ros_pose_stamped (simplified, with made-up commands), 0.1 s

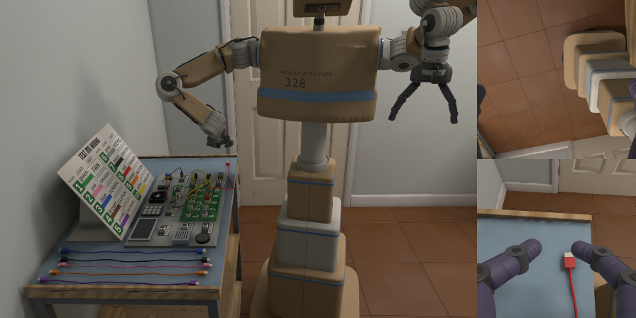R -26 -399 106, -75 -18 -64, -24 97 0, 26, tips 0 -22 146, 0 21 147. L 359 304 417, 0 0 -100, 0 -100 0, 126, tips 0 75 146, 0 -74 147. Base. Camera 1364 98 772, -86 -26 -45, -27 96 -5
right_pose: {position: {x: -0.0256, y: -0.3987, z: 0.1064}, orientation: {x: 0.108, y: -0.898, z: 0.052, w: 0.423}}
right_gripper: {position: 0.0261}
right_thumb: {thumb_x: 0.0000, thumb_y: -0.0216, thumb_z: 0.1460}
right_index: {index_x: 0.0000, index_y: 0.0211, index_z: 0.1466}
left_pose: {position: {x: 0.3587, y: 0.3036, z: 0.4167}, orientation: {x: 1.000, y: 0.000, z: 0.000, w: 0.001}}
left_gripper: {position: 0.1261}
left_thumb: {thumb_x: 0.0000, thumb_y: 0.0746, thumb_z: 0.1460}
left_index: {index_x: 0.0000, index_y: -0.0740, index_z: 0.1466}
base: {forward: 0.0000, left: 0.0000, turn_left: 0.000}

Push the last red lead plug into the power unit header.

right_pose: {position: {x: -0.0383, y: -0.3837, z: 0.0719}, orientation: {x: 0.105, y: -0.900, z: 0.048, w: 0.419}}
right_thumb: {thumb_x: 0.0000, thumb_y: -0.0225, thumb_z: 0.1461}
right_index: {index_x: 0.0000, index_y: 0.0214, index_z: 0.1463}
left_pose: {position: {x: 0.3600, y: 0.3037, z: 0.4160}, orientation: {x: 1.000, y: 0.000, z: -0.001, w: 0.001}}
base: {forward: 0.0000, left: 0.0000, turn_left: -0.001}
